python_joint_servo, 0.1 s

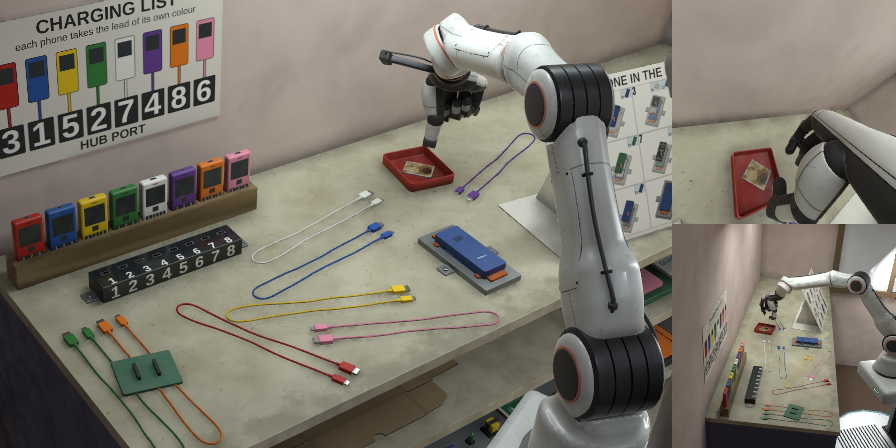R joints 43 36 74 -40 45 35, 594 -558 86, 1 -1 -100, 30 -95 1, 29, tips 24 32 155, 23 101 156, 9 63 100, -14 58 86, -31 56 78. Torso joints 422. Camera -144 1156 1139, 39 -72 -57, -85 -52 8
arm.servo_j([0.746, 0.634, 1.296, -0.699, 0.786, 0.619])
arm.gripper.move(0.029)
arm.move_thumb(0.024, 0.032, 0.155)
arm.move_index(0.023, 0.101, 0.156)
arm.move_middle(0.009, 0.063, 0.100)
arm.move_ring(-0.014, 0.058, 0.086)
arm.move_little(-0.031, 0.056, 0.078)
torso.move(0.422)

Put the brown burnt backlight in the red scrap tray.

arm.servo_j([0.762, 0.591, 1.295, -0.673, 0.832, 0.549])
arm.gripper.move(0.027)
arm.move_thumb(0.024, 0.033, 0.155)
arm.move_middle(0.009, 0.061, 0.104)
arm.move_ring(-0.014, 0.057, 0.092)
arm.move_little(-0.031, 0.056, 0.080)
